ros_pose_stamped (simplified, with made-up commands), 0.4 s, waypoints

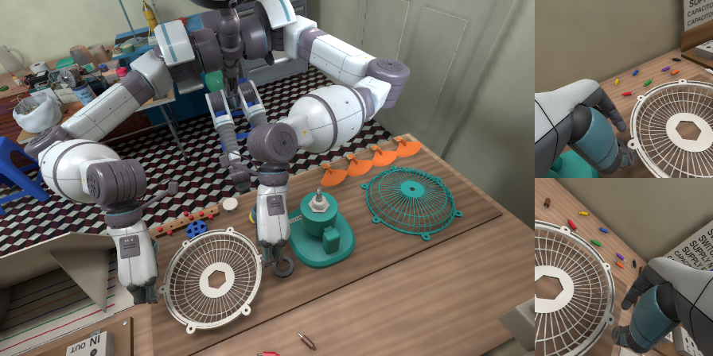R 816 -414 889, -2 -20 -98, 100 -9 0, 18, tips 21 31 153, 23 85 155, 9 54 93. L 838 -157 889, -3 -26 -96, -100 9 0, 18, tips 21 -31 153, 23 -85 154, 8 -54 93. Base. Camera 1143 -180 1454, -67 14 -73, 35 93 -13
right_pose: {position: {x: 0.8155, y: -0.4142, z: 0.8895}, orientation: {x: 0.734, y: 0.671, z: -0.076, w: 0.069}}
right_gripper: {position: 0.0175}
right_thumb: {thumb_x: 0.0214, thumb_y: 0.0314, thumb_z: 0.1530}
right_index: {index_x: 0.0228, index_y: 0.0846, index_z: 0.1550}
right_middle: {middle_x: 0.0088, middle_y: 0.0541, middle_z: 0.0932}
left_pose: {position: {x: 0.8381, y: -0.1570, z: 0.8890}, orientation: {x: 0.668, y: -0.732, z: 0.089, w: 0.099}}
left_gripper: {position: 0.0180}
left_thumb: {thumb_x: 0.0213, thumb_y: -0.0313, thumb_z: 0.1533}
left_index: {index_x: 0.0229, index_y: -0.0849, index_z: 0.1545}
left_middle: {middle_x: 0.0085, middle_y: -0.0544, middle_z: 0.0930}
base: {forward: 0.0000, left: 0.0000, turn_left: 0.000}

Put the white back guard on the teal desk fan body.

right_pose: {position: {x: 0.8152, y: -0.4152, z: 0.8590}, orientation: {x: 0.734, y: 0.671, z: -0.077, w: 0.069}}
right_gripper: {position: 0.0179}
right_thumb: {thumb_x: 0.0211, thumb_y: 0.0306, thumb_z: 0.1534}
right_index: {index_x: 0.0224, index_y: 0.0846, index_z: 0.1551}
right_middle: {middle_x: 0.0088, middle_y: 0.0542, middle_z: 0.0935}
left_pose: {position: {x: 0.8384, y: -0.1568, z: 0.8587}, orientation: {x: 0.671, y: -0.730, z: 0.087, w: 0.095}}
left_gripper: {position: 0.0183}
left_thumb: {thumb_x: 0.0211, thumb_y: -0.0314, thumb_z: 0.1533}
left_index: {index_x: 0.0227, index_y: -0.0852, index_z: 0.1545}
left_middle: {middle_x: 0.0085, middle_y: -0.0544, middle_z: 0.0922}
base: {forward: 0.0000, left: 0.0001, turn_left: 0.000}
